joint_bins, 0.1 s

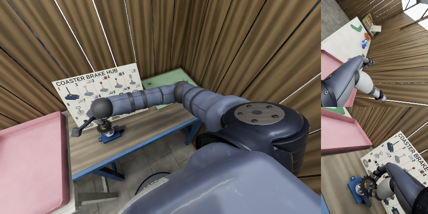R joints 55 20 -74 108 27 -82 59, 497 26 996, 0 0 -100, 94 33 0, 29, tips 15 25 124, 24 69 125, 6 69 126, -10 40 66, -21 39 60. L joints 28 16 24 143 -5 -95 114, 477 444 1338, 100 1 7, -2 -92 40, 96, tips 15 12 123, 21 -106 124, 4 -106 125, -13 -107 122, -28 -104 102. Torso joints 816. Base. Head -36 55. Camera 109 -43 1517, 47 -34 -82, -59 -80 0

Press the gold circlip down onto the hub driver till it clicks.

127 128 128 127 127 130 127 80 128 128 128 128 128 128 128 128 128 128 128 128 128 128 128 128 128 128 128 128 128 128 255 128 128 128 128 128 128 128 128 128 128 128 128 128 128 128 128 128 128 128 128 128
